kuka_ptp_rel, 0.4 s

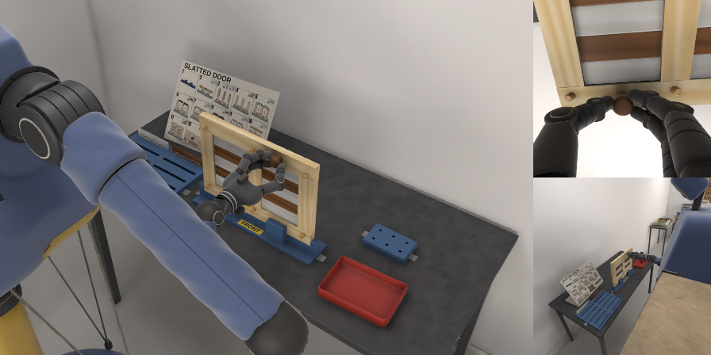R joints 0 65 -61 136 70 -21 -60, 595 -357 298, 100 -1 -1, 2 99 13, 23, tips 0 -24 176, 15 18 177, -15 24 177. Torso joints 812. Base. Camera -453 -1115 1331, 62 46 -64, 60 -80 0

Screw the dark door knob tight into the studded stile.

PTP_REL {A1 -0.30, A2 -0.22, A3 0.51, A4 0.21, A5 -0.34, A6 -0.49, A7 41.22}
GRIP(7.8)
